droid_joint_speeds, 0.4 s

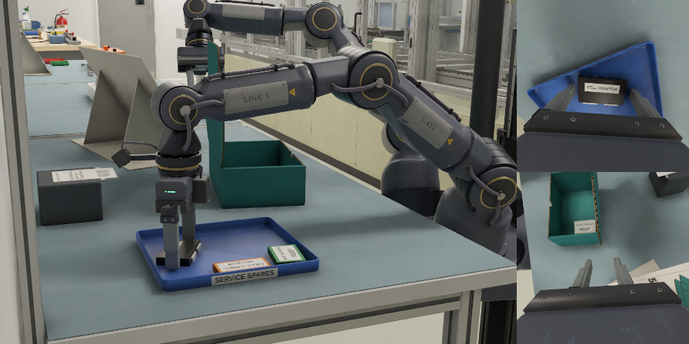R joints 11 33 4 49 12 100 -96, 550 -262 173, -1 56 -83, 100 1 0, 40. L joints 0 52 -21 41 -3 84 -28, 634 337 19, 0 0 -100, -27 -96 0, 103. Torso joints 389. Base. Camera 670 1343 397, -15 -96 -25, -99 15 0

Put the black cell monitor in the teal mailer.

[0.00, 0.00, 0.00, 0.00, 0.00, 0.00, 0.00, 0.63, 0.00, 0.01, 0.00, -0.01, 0.00, 0.00, 0.00, 0.34, 0.000, 0.000, 0.000, 0.000]
